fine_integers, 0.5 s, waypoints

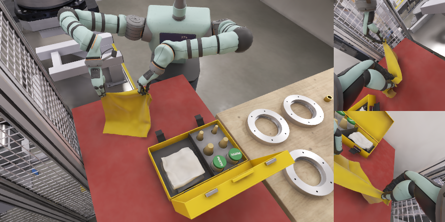R 512 -304 173, 0 0 -100, 99 15 0, 0, tips 14 32 106, 17 43 105, 7 43 106. L 456 -135 139, 0 0 -100, -61 79 0, 0, tips 9 -37 104, 18 -43 106, 4 -49 104. Base. Camera 1039 -32 792, -59 0 -81, -5 100 3
51241,-30370,17310,20471,23822,68,0,1381,3216,10586,1739,4264,10522,728,4327,10561,45582,-13528,13946,10093,-29730,68,0,896,-3726,10397,1842,-4317,10582,424,-4906,10388,0,0,0

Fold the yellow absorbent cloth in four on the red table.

49764,-29004,21076,20584,23742,69,0,1676,6401,8965,1626,2525,9613,421,3367,10056,42975,-11010,20478,12746,-28658,29,0,1635,-6315,9054,1532,-2265,9527,427,-4277,10110,-6,0,0
